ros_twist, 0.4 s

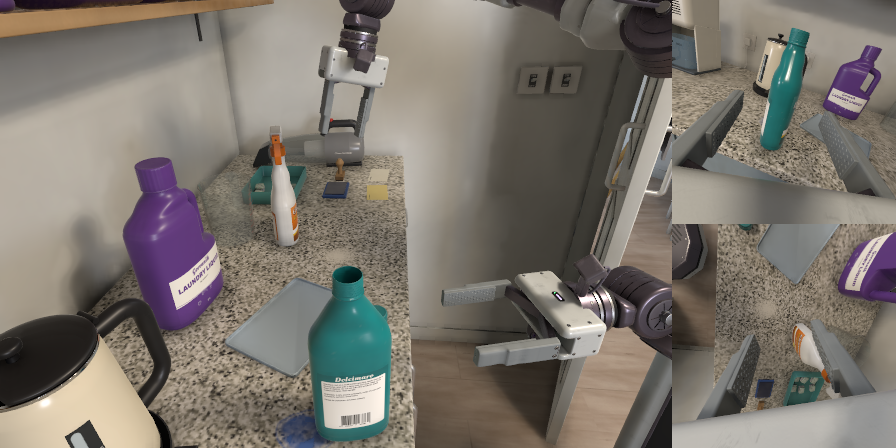R 349 -588 1201, 24 -5 -97, 93 -28 24, 60. L 461 -213 1071, 87 -50 -1, -50 -87 0, 91. Camera 806 1 1426, -52 -70 -49, -79 61 -4

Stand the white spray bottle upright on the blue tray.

right_twist: {linear: {x: 0.035, y: -0.151, z: 0.027}, angular: {x: -0.28, y: 0.33, z: -0.23}}
right_gripper: {position: 0.060}
left_twist: {linear: {x: 0.000, y: 0.000, z: -0.001}, angular: {x: 0.00, y: 0.00, z: 0.00}}
left_gripper: {position: 0.091}
